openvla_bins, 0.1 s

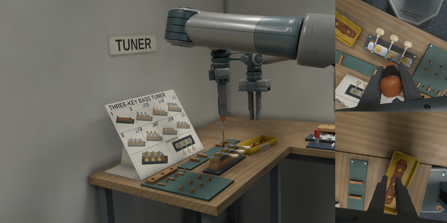R 386 25 1610, 6 98 18, 81 6 -58, 18. L 203 3 1355, 6 98 19, -5 19 -98, 33. Base. Camera 475, -6 -98 -19

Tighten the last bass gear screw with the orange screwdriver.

128 128 128 128 128 128 36 129 127 129 126 93 121 46 128 128 128
